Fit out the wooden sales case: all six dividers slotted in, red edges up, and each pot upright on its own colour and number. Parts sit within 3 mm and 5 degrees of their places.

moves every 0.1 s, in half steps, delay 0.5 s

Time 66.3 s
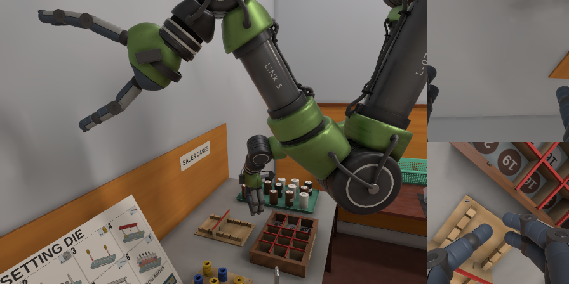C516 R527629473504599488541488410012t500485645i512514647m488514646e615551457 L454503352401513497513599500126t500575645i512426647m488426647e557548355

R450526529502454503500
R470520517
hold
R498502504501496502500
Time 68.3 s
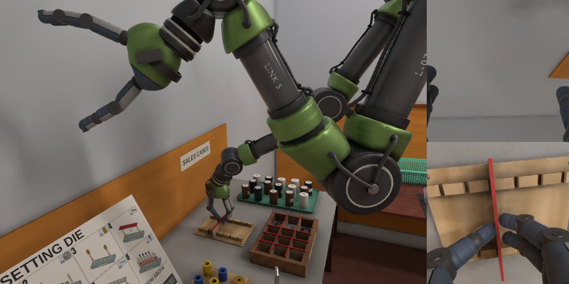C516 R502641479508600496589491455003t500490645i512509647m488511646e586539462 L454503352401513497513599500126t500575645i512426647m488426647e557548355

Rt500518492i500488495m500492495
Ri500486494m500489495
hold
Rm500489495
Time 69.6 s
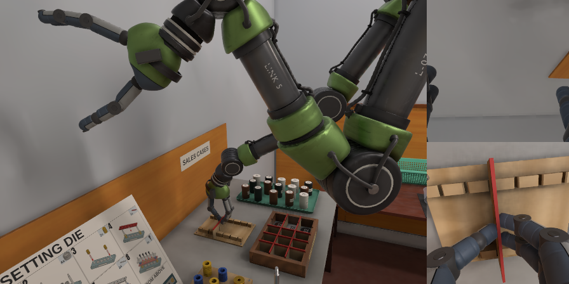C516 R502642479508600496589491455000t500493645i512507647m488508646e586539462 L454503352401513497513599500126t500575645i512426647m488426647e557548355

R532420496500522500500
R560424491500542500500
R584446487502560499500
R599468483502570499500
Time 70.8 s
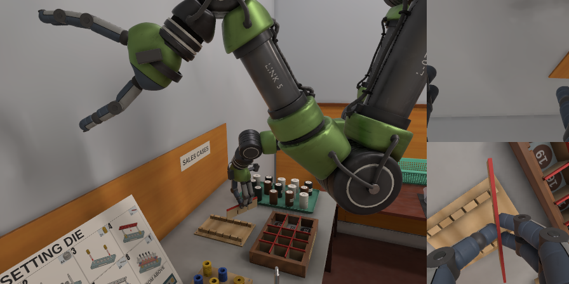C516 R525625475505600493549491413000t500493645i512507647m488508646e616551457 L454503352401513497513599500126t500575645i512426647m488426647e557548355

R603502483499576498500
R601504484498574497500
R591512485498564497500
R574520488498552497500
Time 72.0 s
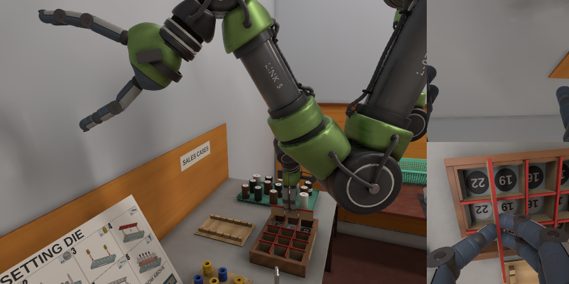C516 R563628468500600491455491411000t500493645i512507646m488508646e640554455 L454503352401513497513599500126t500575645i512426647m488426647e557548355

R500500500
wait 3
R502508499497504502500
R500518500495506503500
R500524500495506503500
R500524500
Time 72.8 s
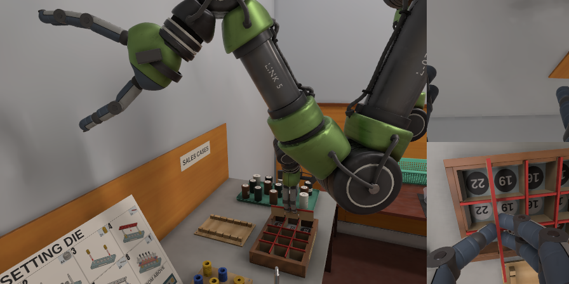C516 R563628468500600490455491411000t500493645i512507646m488508646e640554455 L454503352401513497513599500126t500575645i512426647m488426647e557548355

R500518500
R500514500
R500510500502500503500
R503510501503500505500
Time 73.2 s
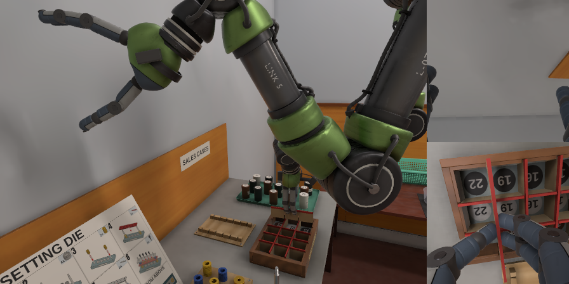C516 R563630468499599488453489412000t500493645i512507646m488508646e640554455 L454503352401513497513599500126t500575645i512426647m488426647e557548355

R504508500504500507500
R506508499
R503506498501500506500
hold
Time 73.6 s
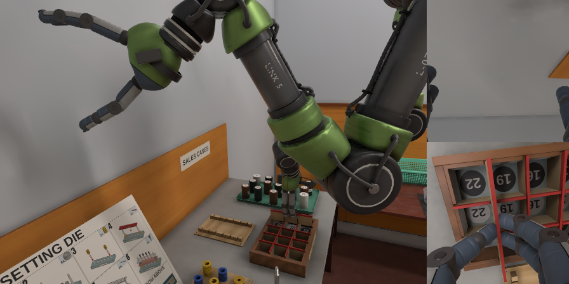C516 R563633468498599488452489413000t500493645i512507646m488508646e639554455 L454503352401513497513599500126t500575645i512426647m488426647e557548355

hold
R502502499500500500500
hold
hold
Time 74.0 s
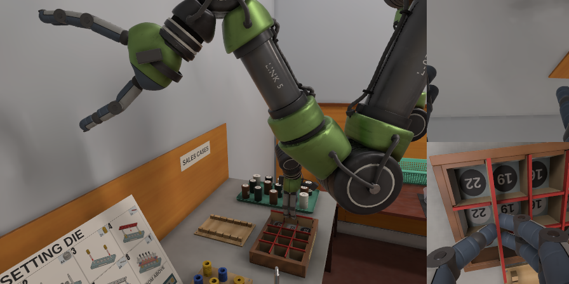C516 R563634468495599490453489413000t500493645i512507646m488508646e641554455 L454503352401513497513599500126t500575645i512426647m488426647e557548355

R502506499
R502508499
hold
hold
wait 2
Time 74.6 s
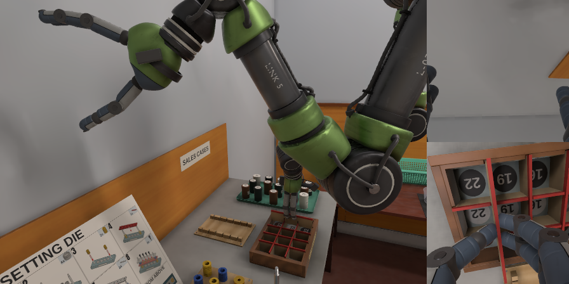C516 R563634468494599490453488413000t500493645i512507646m488508646e641554455 L454503352401513497513599500126t500575645i512426647m488426647e557548355

R503500498497500502500
R505498497495500503500
hold
R506500499495500498500
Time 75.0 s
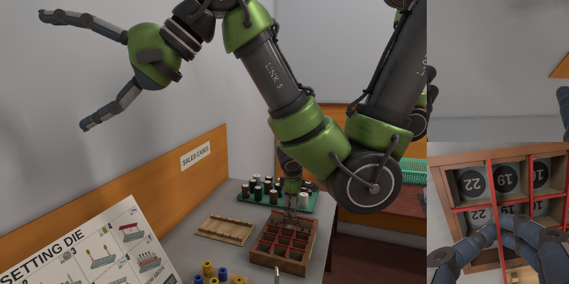C516 R563635468494599490453488413000t500493645i512507646m488508646e641554455 L454503352401513497513599500126t500575645i512426647m488426647e557548355

hold
R505500502497500495500
R504500502497500495500
R504502502497500495500
R503502501497500495500
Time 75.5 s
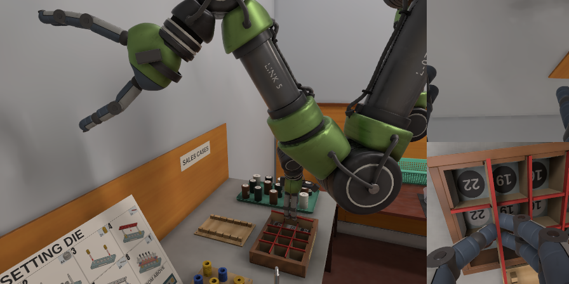C516 R563635468493599488453486413000t500493645i512507647m488508646e642554455 L454503352401513497513599500126t500575645i512426647m488426647e557548355

R503502501497500495500
R500500500497500495500
R500500500497500495500
hold
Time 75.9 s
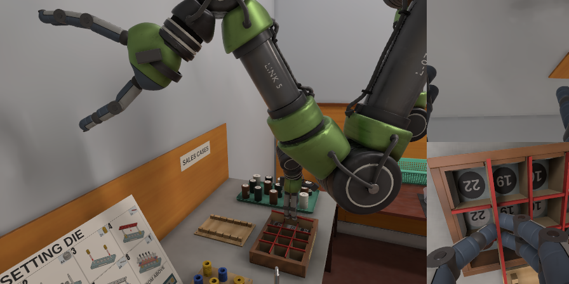C516 R564635468495599486452486413000t500493645i512507647m488508646e641554455 L454503352401513497513599500126t500575645i512426647m488426647e557548355

R502500499
hold
hold
R503504498t500513494i500484492
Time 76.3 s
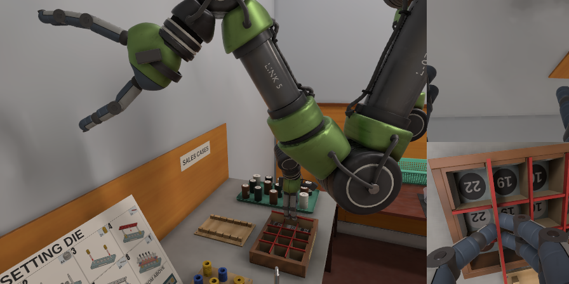C516 R563635468498599485452486413000t500493645i512507647m488508646e639554455 L454503352401513497513599500126t500575645i512426647m488426647e557548355

R503508498
R503512498
R503514501
R503516501
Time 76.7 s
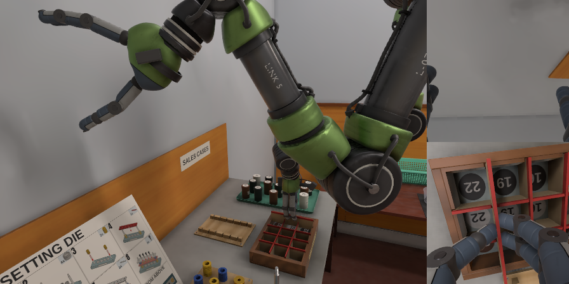C516 R563635468499599484452486413000t500493645i512507647m488508646e638554455 L454503352401513497513599500126t500575645i512426647m488426647e557548355

R504516500
R502512499501500502500
hold
hold
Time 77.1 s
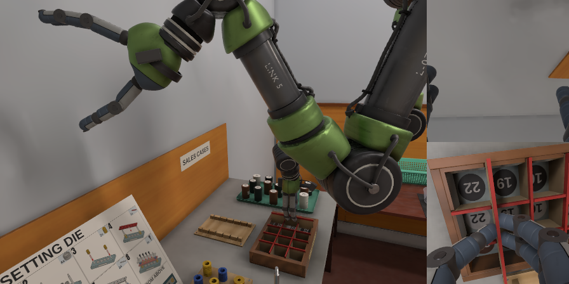C516 R563636468499599485452486413000t500493645i512507647m488508646e638554455 L454503352401513497513599500126t500575645i512426647m488426647e557548355

hold
hold
R504508500499500503500
R504514500498500505500
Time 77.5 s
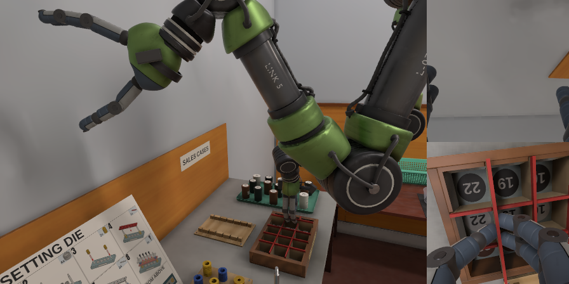C516 R563638468499599485452486413000t500493645i512507646m488508646e638554455 L454503352401513497513599500126t500575645i512426647m488426647e557548355

R504518500
R502518499
R502516499
R502512499t500510496i500488494m500492496
R502510499t500503499i500496498m500497499
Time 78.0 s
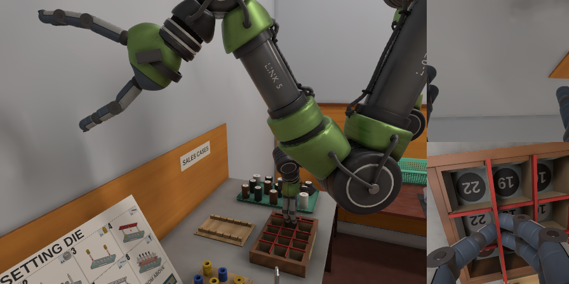C516 R563639468498599485452486413000t500493645i512507647m488508646e638554455 L454503352401513497513599500126t500575645i512426647m488426647e557548355

Rt500499500i500501500m500501500
Rt500498500i500502500m500502500
Rt500497500i500503500m500503500
Rt500496500i500504500m500504500
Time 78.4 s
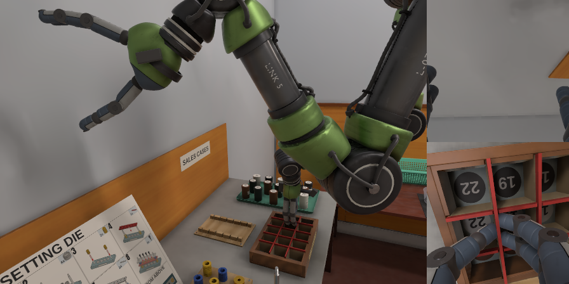C516 R563641468496599484452485413000t500493645i512507646m488508646e638554455 L454503352401513497513599500126t500575645i512426647m488426647e557548355

Rt500494500i500505500m500505500
Rm500503500
Rt500497500
R503486501t500493500i500508500m500507500
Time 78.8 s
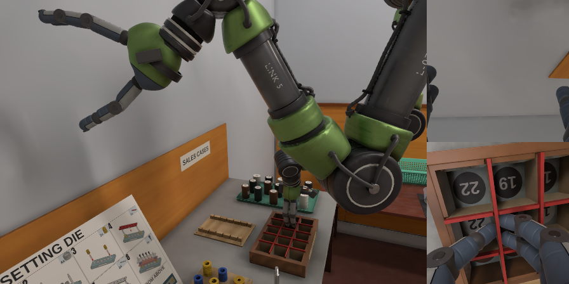C516 R564642468496599484452484413002t500490646i512509647m488509646e638554455 L454503352401513497513599500126t500575645i512426647m488426647e557548355

R503462501500502500500t500486500i500515500m500514500
R502436515502504499500
R498416540502506499500i500509500
R497416571503510498500
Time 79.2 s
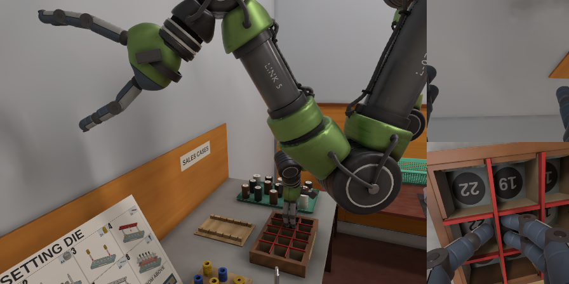C516 R563642468496599484452484413012t500485646i512513647m488514646e638554455 L454503352401513497513599500126t500575645i512426647m488426647e557548355

R494432598506516499500
R491456618508518498500
R490478628508520498500
R489490635510520497500
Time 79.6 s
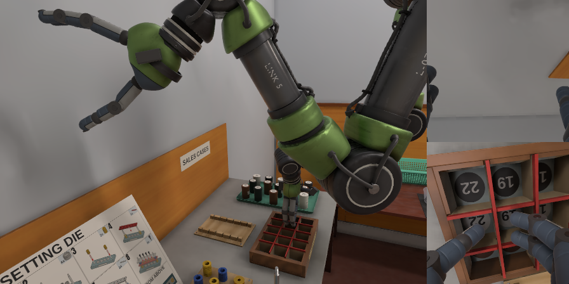C516 R563636469496599485451485414036t500473646i512526647m488525646e640554455 L454503352401513497513599500126t500575645i512426647m488426647e557548355

R489496635510522497500
R490498637510522497500
R489500635509522495500
R492498636509520495500
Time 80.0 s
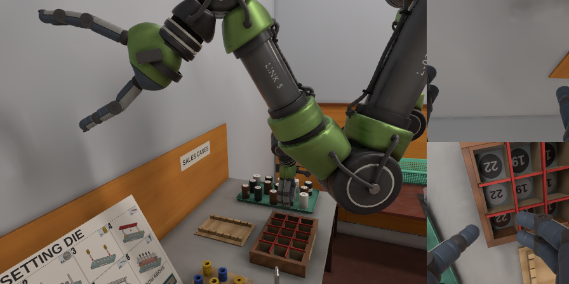C516 R562626484496599488444487418040t500471646i512528647m488528646e636554455 L454503352401513497513599500126t500575645i512426647m488426647e557548355

R489498635509520495500
R489500635509520495500
R489502635509522495500
R491510622507520496500
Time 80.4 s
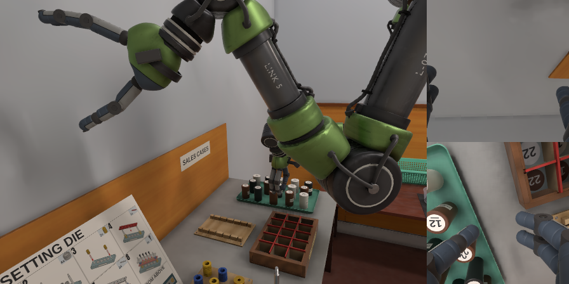C516 R560625506496600492435492425040t500471646i512528647m488528646e626553461 L454503352401513497513599500126t500575645i512426647m488426647e557548355

R493522601508516498500
R496526569506510499500
R498518538504506500500
hold
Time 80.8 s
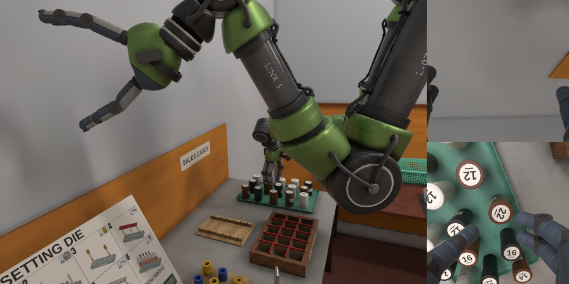C516 R558625528499600496426497432040t500471646i512528647m488528646e614549471 L454503352401513497513599500126t500575645i512426647m488426647e557548355

hold
R503498498500500500500
hold
hold
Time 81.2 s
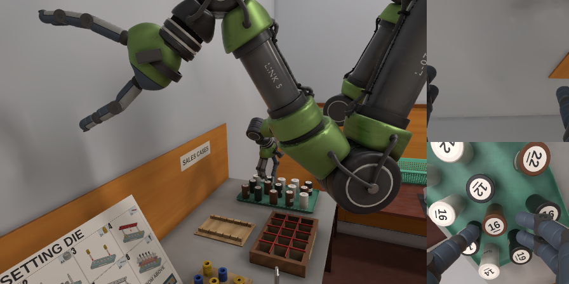C516 R556629544500600500421500439040t500471646i512528647m488528646e605544481 L454503352401513497513599500126t500575645i512426647m488426647e557548355

R502514499
R502530499
R502542499
R502542499t500505500i500496500m500496500
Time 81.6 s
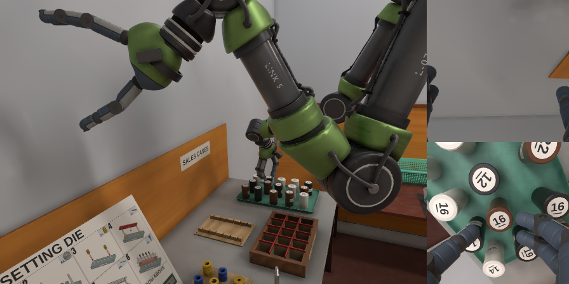C516 R557629545500600500420500439040t500471646i512528647m488528646e605544482 L454503352401513497513599500126t500575645i512426647m488426647e557548355

R502532499i500495500
R502520499t500505500i500495500m500496500
Rt500505500i500495500m500496500
Rm500496500
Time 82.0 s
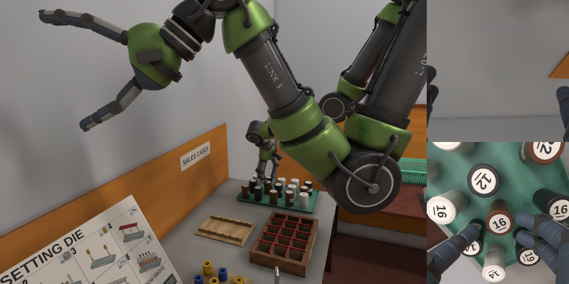C516 R557633545500600500420500439040t500471646i512528647m488528646e603543483 L454503352401513497513599500126t500575645i512426647m488426647e557548355

Rt500506498i500496499m500497499
Rt500511496i500491497m500492498
Rt500516493i500487495m500489496
Ri500488496
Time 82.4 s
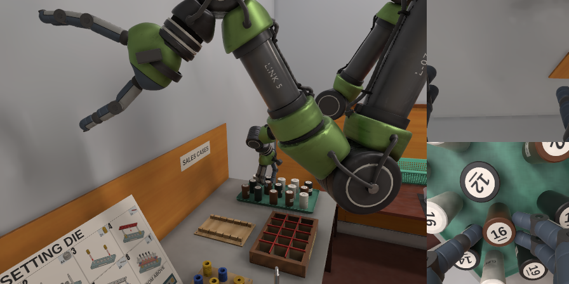C516 R556637545500600500420500439031t500476646i512523647m488524646e601542485 L454503352401513497513599500126t500575645i512426647m488426647e557548355

R502488499t500515495i500487496m500487497
R502468499
R502436496
R501402493
R498394469500494500500
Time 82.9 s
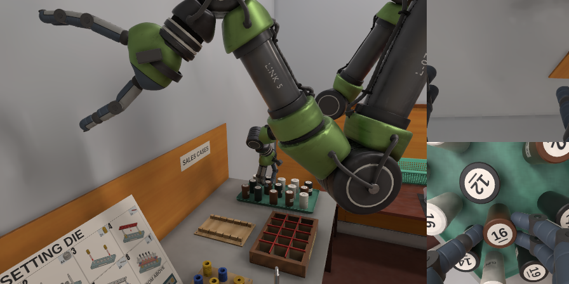C516 R557638545500600500420500439027t500478645i512522646m488523646e601542485 L454503352401513497513599500126t500575645i512426647m488426647e557548355

R492414429500484500500
R488446390500474500500
R484474366500468500500
R482490356500466500500
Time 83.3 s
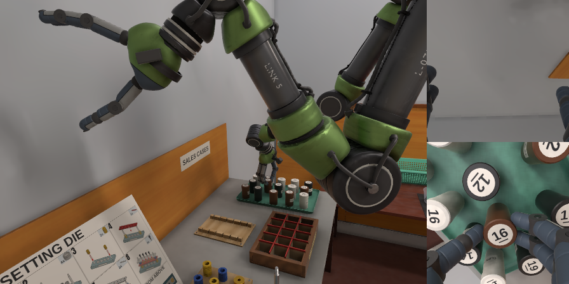C516 R556632545500600500420500439027t500478645i512522646m488523647e605544481 L454503352401513497513599500126t500575645i512426647m488426647e557548355

R483498353499466498500
R483500353497466499500
R484500355497468499500
R484500355498468501500
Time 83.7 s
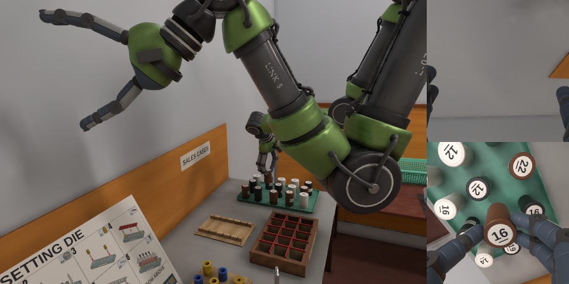C516 R555619534500600501426500433027t500478645i512522646m488523647e613549471 L454503352401513497513599500126t500575645i512426647m488426647e557548355

R484500355498466501500
R482500356498466501500
R482500356498466501500
R482502356498466501500
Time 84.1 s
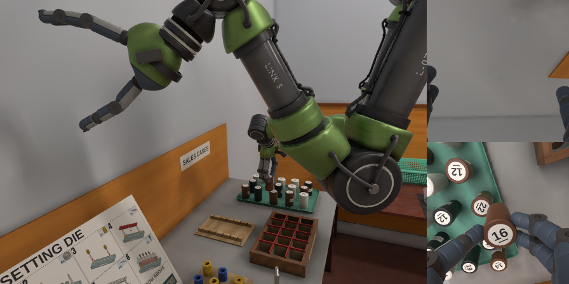C516 R552618510501600501440501420027t500478645i512522646m488523647e621552461 L454503352401513497513599500126t500575645i512426647m488426647e557548355

R482504356498466501500m500487495
R485514368498470501500
R489528391497476499500
R492532426497484499500
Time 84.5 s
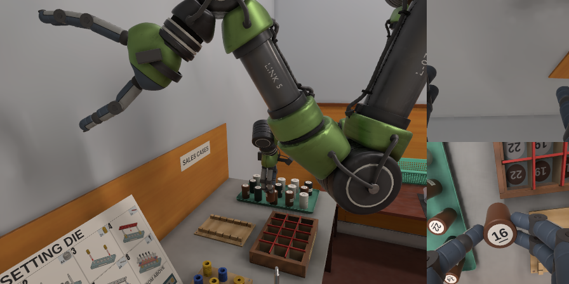C516 R549618487500600501456501410027t500478645i512522646m488523647e626553456 L454503352401513497513599500126t500575645i512426647m488426647e557548355

R496522461
R498510485498496501500
hold
R502500499
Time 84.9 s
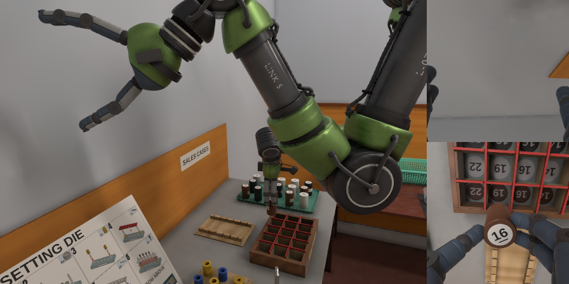C516 R546620465500600501472501404027t500478645i512522646m488522646e626553454 L454503352401513497513599500126t500575645i512426647m488426647e557548355

hold
R503502501
R504522502498500501500
R505544504496500500500
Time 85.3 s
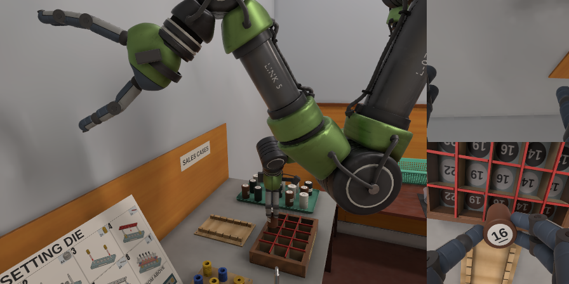C516 R545623458500600500478500403027t500478645i512522646m488523646e625553453 L454503352401513497513599500126t500575645i512426647m488426647e557548355

R503558505
R502562503
R504552502498500501500
R503538501t500511497i500490497m500490497
R503522501t500504499i500497499m500497499
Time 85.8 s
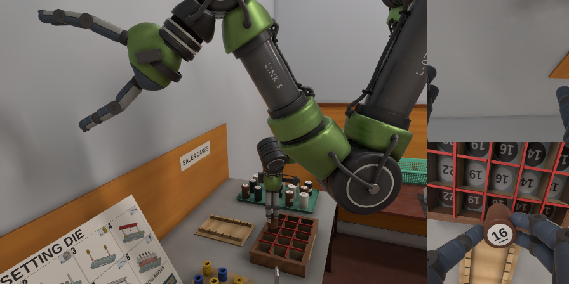C516 R545625458500600500478500402027t500478645i512522646m488523646e625553453 L454503352401513497513599500126t500575645i512426647m488426647e557548355

R502512499t500499500i500501500m500501500
Rt500498500i500502500m500502500
R503502501t500497500i500503500m500503500
Rt500497500i500503500m500503500
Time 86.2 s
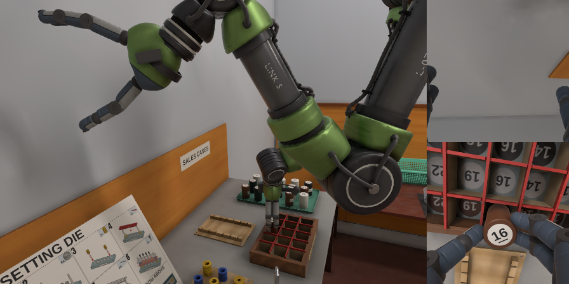C516 R545635458500600498478498402027t500478645i512522646m488523646e623553453 L454503352401513497513599500126t500575645i512426647m488426647e557548355

Ri500503500
Rt500498500i500503500
Rt500498500
R503484501m500501500
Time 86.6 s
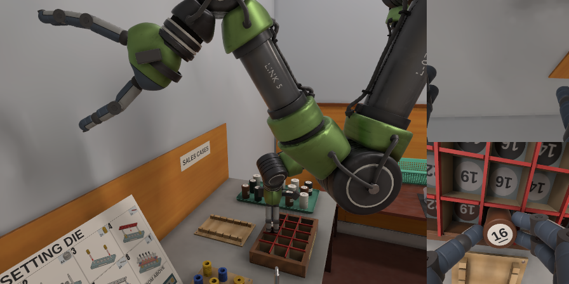C516 R545637458500600498478498403031t500476645i512524647m488525646e622553453 L454503352401513497513599500126t500575645i512426647m488426647e557548355

R503458501t500498500
R514436517500496500500
R532426544500490500500
R554436575500482500500
R570458598503476501500
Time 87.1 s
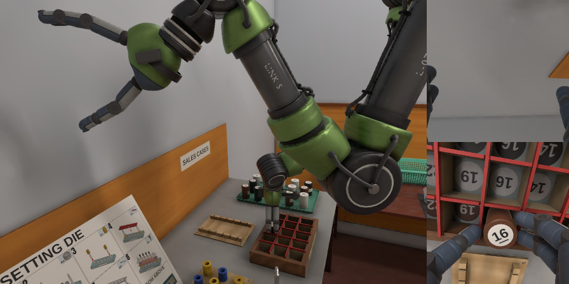C516 R545637458500600498478498403038t500472645i512528647m488527646e622553453 L454503352401513497513599500126t500575645i512426647m488426647e557548355

R579478611503474501500
R584492616503472501500
R584496616503472501500
R584498616503472501500
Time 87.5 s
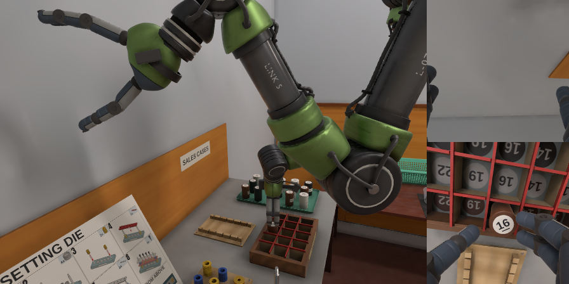C516 R547628462500600497481498402040t500471645i512528647m488528646e630553454 L454503352401513497513599501126t500575645i512426647m488426647e557548355

R582498617503472501500
R583500618503474501500
R583500618503472501500
R583500618504472500500
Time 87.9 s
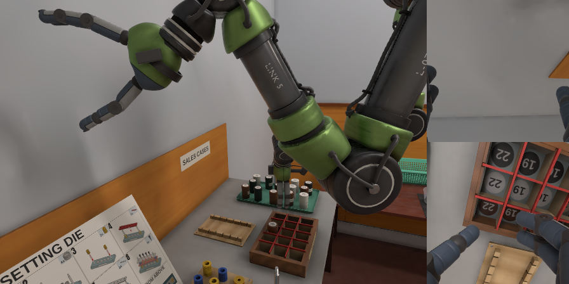C516 R559624479500600498495498400040t500471645i512528647m488528646e645553454 L454503352401513497513599500126t500575645i512426647m488426647e557548355

R582502617504472500500
R582506617504472500500
R576518606503476501500
R563532586503480501500
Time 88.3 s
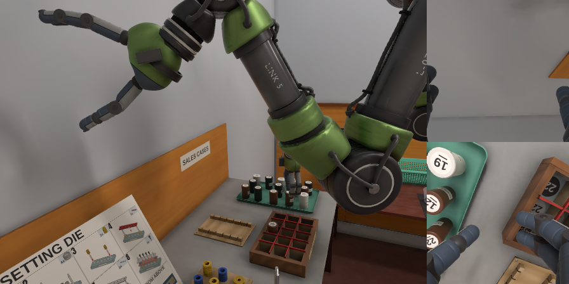C516 R572624498500600498510498401040t500471645i512528647m488528646e653552447 L454503352401513497513599500126t500575645i512426647m488426647e557548355

R544534560
R523524533503492501500
R511512515
hold
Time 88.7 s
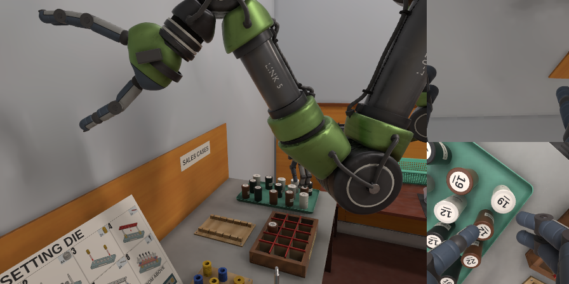C516 R585624516501600499526499403040t500471645i512528647m488528646e650552441 L454503352401513497513599500126t500575645i512426647m488426647e557548355

hold
hold
R501516497
R501532497
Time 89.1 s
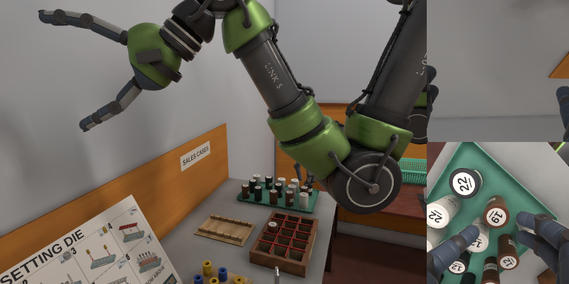C516 R592629526500600500533500406040t500471645i512528647m488528646e646552441 L454503352401513497513599500126t500575645i512426647m488426647e557548355

R501544497
R500542500t500503500i500496500m500496500
R500532500t500504500i500495500
R502520499i500495500m500496500
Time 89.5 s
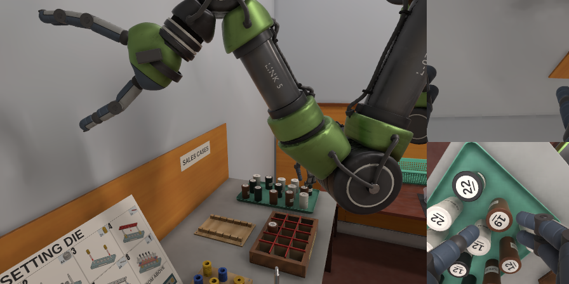C516 R592629526500600500533500406040t500471645i512528647m488528646e646552441 L454503352401513497513599500126t500575645i512426647m488426647e557548355

R502510499t500504500i500495500m500496500
Rt500504500i500496500m500496500
Rt500499500i500499500m500501500
Rt500505498i500495498m500497499
